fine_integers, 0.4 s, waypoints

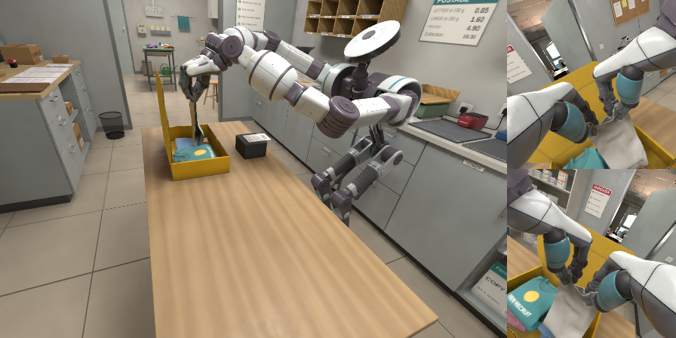R 989 -126 253, 16 21 -96, 96 21 21, 0, tips 20 50 154, 31 65 156, 5 64 155. L 991 -56 256, 16 -21 -96, -96 20 -20, 0, tips 20 -52 153, 31 -66 155, 7 -65 154. Base. Camera 1177 951 525, -37 -77 -52, -92 39 7
98943,-12598,25264,-19312,-24382,-4250,0,1951,5006,15351,3145,6484,15566,500,6356,15505,99118,-5591,25611,19398,-24269,4224,0,1975,-5164,15295,3091,-6622,15520,678,-6515,15416,0,0,0

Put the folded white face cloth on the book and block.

106060,-13173,18008,-19573,-25365,-7627,0,2626,8946,13390,2785,3721,14238,697,4908,14724,106214,-5979,18007,19781,-25257,7524,0,2654,-8832,13427,2831,-3934,14224,711,-5328,14768,1,-12,-1
